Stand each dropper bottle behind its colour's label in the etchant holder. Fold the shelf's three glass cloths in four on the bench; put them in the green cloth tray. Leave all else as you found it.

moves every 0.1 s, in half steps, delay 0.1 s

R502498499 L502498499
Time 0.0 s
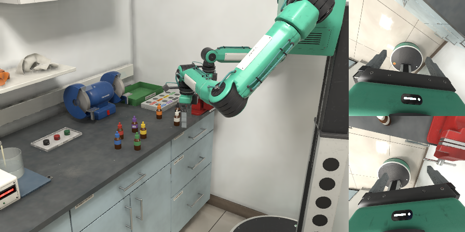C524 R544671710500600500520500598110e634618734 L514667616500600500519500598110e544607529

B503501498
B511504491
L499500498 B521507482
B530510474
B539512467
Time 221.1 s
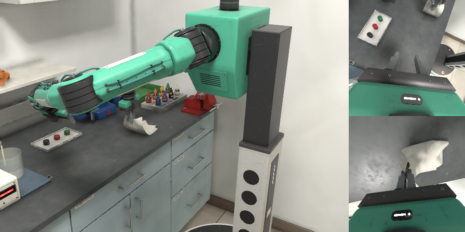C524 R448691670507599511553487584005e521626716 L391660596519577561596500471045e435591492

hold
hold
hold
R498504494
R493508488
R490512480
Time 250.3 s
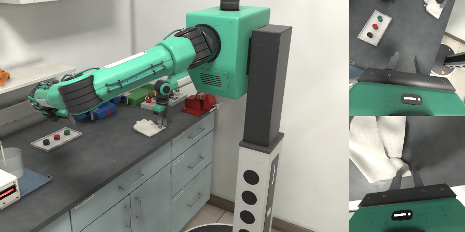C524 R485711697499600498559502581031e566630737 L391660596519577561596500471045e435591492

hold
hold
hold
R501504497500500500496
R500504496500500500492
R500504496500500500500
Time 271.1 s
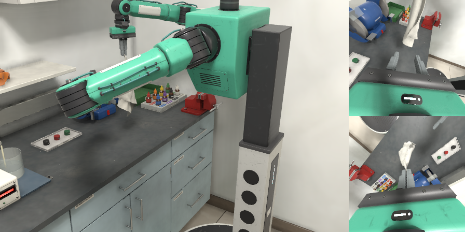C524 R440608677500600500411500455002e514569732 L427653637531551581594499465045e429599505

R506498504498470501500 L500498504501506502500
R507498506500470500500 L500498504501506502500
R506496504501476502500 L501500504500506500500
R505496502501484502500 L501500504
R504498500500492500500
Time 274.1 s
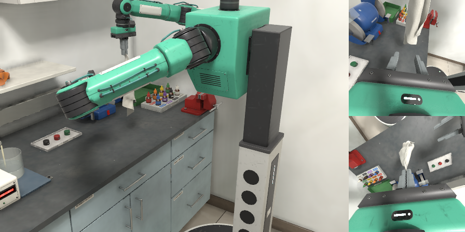C524 R441608678500600500427500432002e515569733 L426653638535551579591500459045e429601508

hold
hold
hold
hold
hold
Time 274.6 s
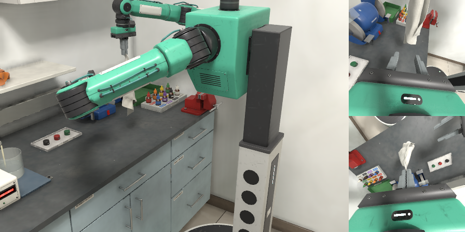C524 R441608678500600500427500432002e515569733 L426653638535551579591500459045e429601508

hold
L505494507500508500500
L509492512500516500497
L514490518500522500500
L515488522500526500500e482504546
L516486524500528500500
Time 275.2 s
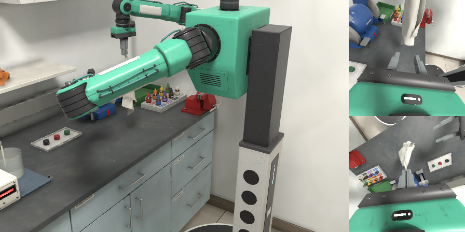C524 R441608678500600500427500432002e515569733 L428652640544550575586500450042e427602512

L516486524501528502495
L516488524500528500500
L515488522500528500500
L515488522500528500500
L517492521500526500497
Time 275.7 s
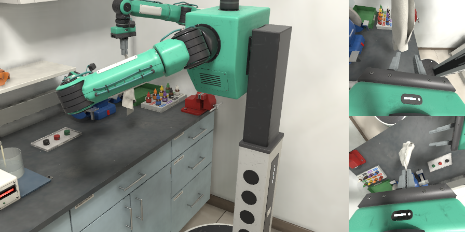C524 R441608678500600500427500432002e515569733 L431649646562550560570500428037e423604526

L519498520500518500500
L521504520499510503500
L524510518e498504527
L526514518500500500500e499506520
L522510513
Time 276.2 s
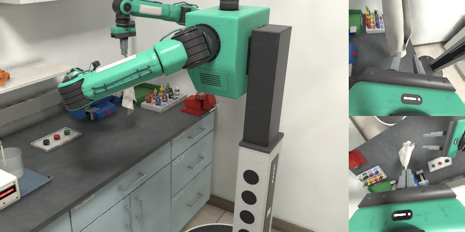C524 R441608678500600500427500432002e515569733 L436650652570551550558500419034e421605536

L516508507
L509504505
L505500502
hold
hold
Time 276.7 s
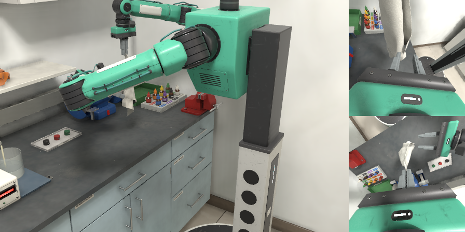C524 R441608678500600500427500432002e515569733 L439652654570550550558500419034e421607538

hold
L510502504
L517506510
L524512512
L527514513500500500492
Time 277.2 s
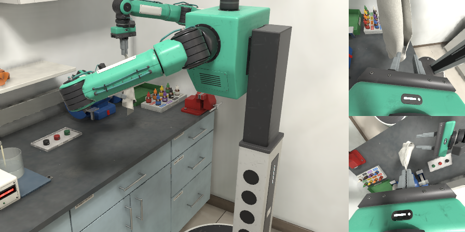C524 R441608678500600500427500432002e515569733 L441653656570550550558500419034e421607539

L523512515
L520508512500500500492
L518508508
L517508506500500500496
L514506503
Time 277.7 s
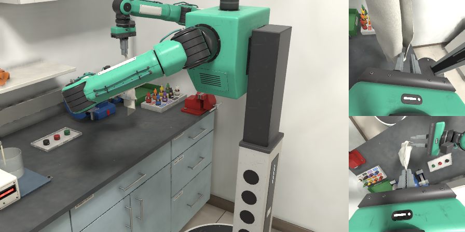C524 R441608678500600500427500432002e515569733 L446657659570550550558500419013e422610541

L513504501
hold
hold
hold
hold
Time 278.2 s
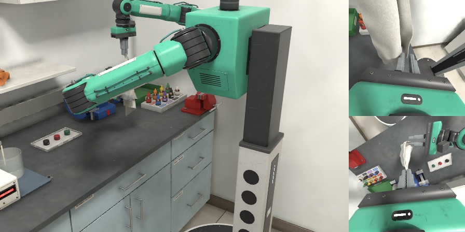C524 R441608678500600500427500432002e515569733 L448658659571550550558500419014e422611542

hold
hold
hold
hold
hold
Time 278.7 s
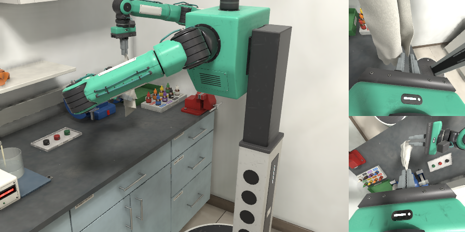C524 R441608678500600500427500432002e515569733 L448658659570550550558500419014e422611542

hold
hold
hold
hold
hold
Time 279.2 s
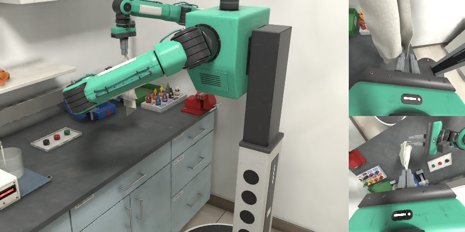C524 R441608678500600500427500432002e515569733 L448658659570550550558500419014e422611542

hold
hold
hold
hold
hold
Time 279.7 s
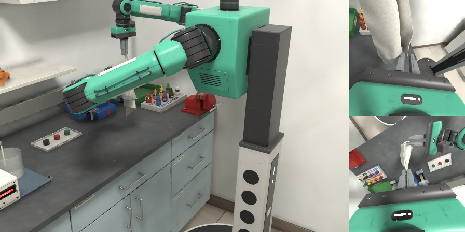C524 R441608678500600500427500432002e515569733 L448658659570550550558500419014e422611542

hold
hold
hold
hold
hold
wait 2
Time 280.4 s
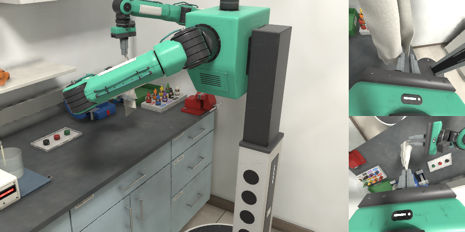C524 R441608678500600500427500432002e515569733 L448658659570550550558500419014e422611542

hold
hold
hold
hold
hold
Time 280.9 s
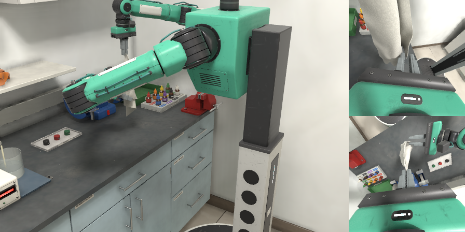C524 R441608678500600500427500432002e515569733 L448658659570550550558500419014e422611542

L505500502501500502495
L507502502501500502486
Le498496507
hold
L503498501
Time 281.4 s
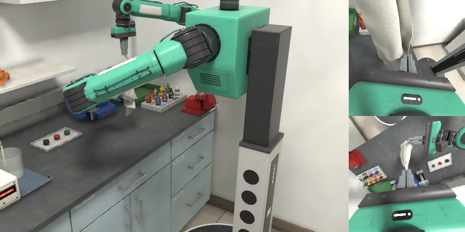C524 R441608678500600500427500432002e515569733 L449658660570550550558500419001e422611542

hold
hold
L502498499
hold
hold
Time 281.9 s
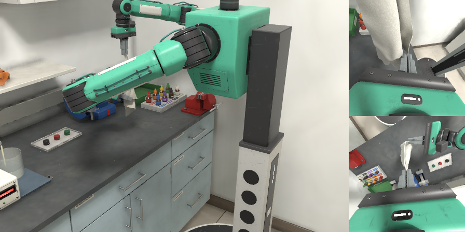C524 R441608678500600500427500432002e515569733 L449658660570550550558500419001e422610542

hold
R512504504500506500500 L506496500495498504500
R525512509500516500500 L511492500490496508500
R538518515498522501500 L514488499486494514500
R545522516497528499500 L517486500481492518500
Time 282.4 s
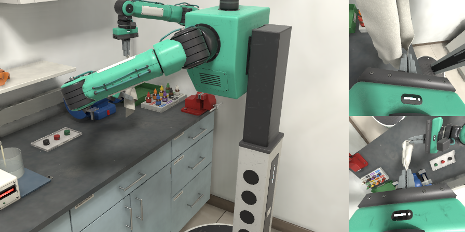C524 R444610680500600500421500438002e517570734 L450657660567556549560499420001e421608542

R546524518497530499500e536512526 L517486500480492519500
R546524518497530499500 L516486498480492519500
R546524518497530499500 L516486498480492519500e484444524
R545524516497530499500 L518486497480494521500
R546524518498530501500 L518484497482494520500
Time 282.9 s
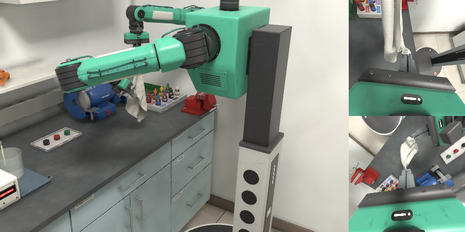C524 R456617685500600497407499463002e528574742 L454654659551575541567495426001e417594546

R546524518498530501500 L516484498481492518500
R545524516497530499500 L516486496480492519500
R545524516497530499500 L516486496480492519500
R546524518497532499500 L516484496480492519500
R544524519497532499500 L515484494480492519500
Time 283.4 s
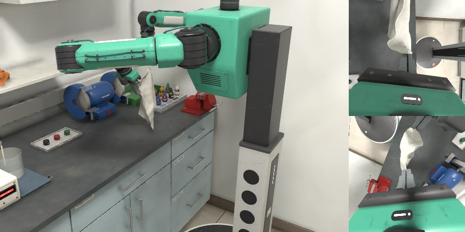C524 R469625690499600495400498492002e541579749 L458650659534589529573495432001e414581555

R543524517497530499500 L517482493481492518500e502450549
R545524515497530499500 L517482495481492518500e505454552
R545524516498530501500 L517482495480492519500e508458553
R545524516498530501500 L515482494480492519500
R545524516497530499500 L515484494480492519500
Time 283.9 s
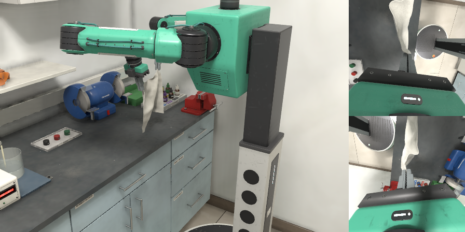C524 R481632696497600494402498522002e556582753 L462646658516598513579496439001e415568569

R543522515497530499500 L515482494481492518500
R543524515497530499500 L515482494481492518500
R542524513497530499500 L517480493481492518500
R532518511500524500500 L513484495484494515500
R523510508500516500500 L509490494491496510500
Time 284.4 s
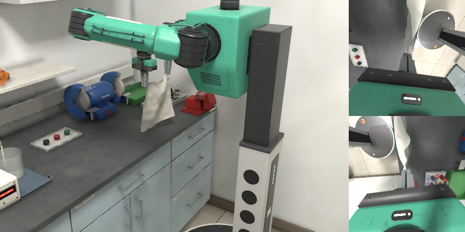C524 R492639701496600492413500549002e571586755 L466641657498600496584499446001e420558583

R512504502 L502494495495498504500
hold
hold
hold
hold
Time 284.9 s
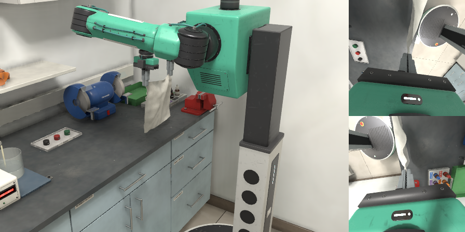C524 R494640702495600492415500553002e575586756 L466640657495600492585500447001e422556587

L503498497
R500498496
hold
hold
hold
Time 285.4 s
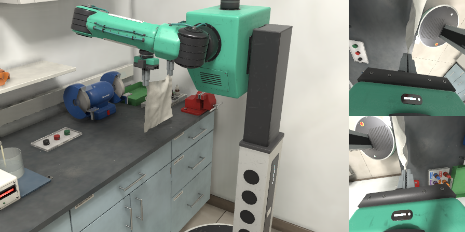C524 R494640701495600492415500553002e575586756 L467640657495600492585500447001e422556587

hold
hold
hold
hold
R503514497 L502514495
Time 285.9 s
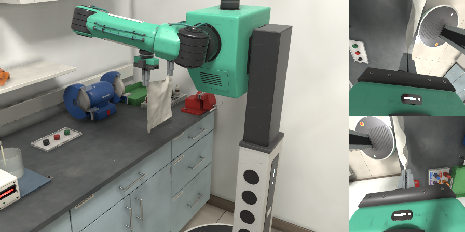C524 R494640702495600492415500553002e575586756 L467640657495600492585500447001e422556587

R506532498 L503532490
R508546499 L502550488e500522506
R509556501e508516499 L500558489e498530505
R500562506 L494560496e498538505
R485558512501502502500 L483560505
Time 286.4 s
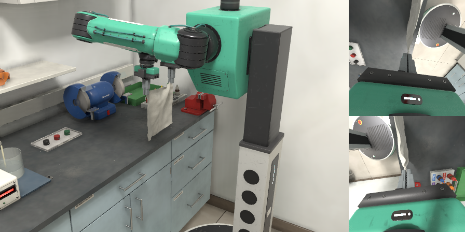C524 R496652702495600492415500553002e577590755 L467652655495600492584500447001e422561588

R470556516 L467556515
R459554523 L458554523
R455554527 L455554527
R455552527 L455552527
R455552527 L455552527e508536514
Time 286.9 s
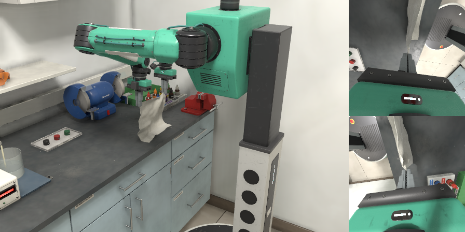C524 R486669709495600492415500553002e571596753 L456668661496600492585499447001e422572590

R455552527 L455552527e509532518
R455552527e458522487 L455552528
R455550527 L455552528
R453546527 L453546527503500501500
R452546526 L453544527
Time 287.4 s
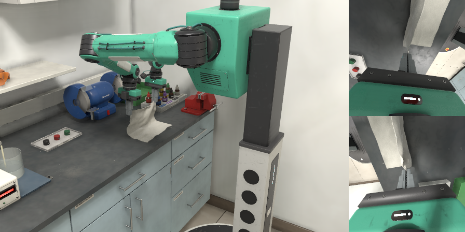C524 R473684717495600492415500553002e561602750 L443684670496600491584499447001e425582595

R451538528 L452536530
R453532527 L454534529
R453528527 L454530529
R451528528500500500500 L452526530
R452528530 L452526530
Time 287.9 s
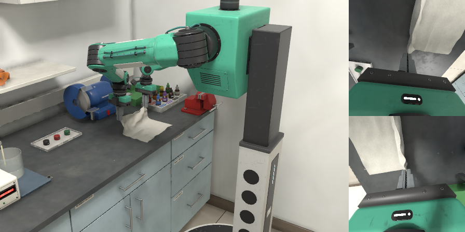C524 R459694726495600492415500553002e550608745 L430694678496600492584499446001e430592601

R453526527 L454526529
R461518522e454508477 L463520521e532526532
R475510514 L475510514
R487502505 L490502506
hold
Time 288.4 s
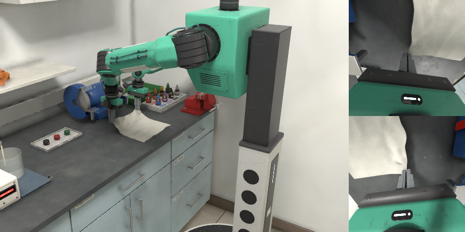C524 R448700732495600492415500553002e539611739 L419700685496600492585499447001e437600608

R501498497
hold
L499498498
hold
hold
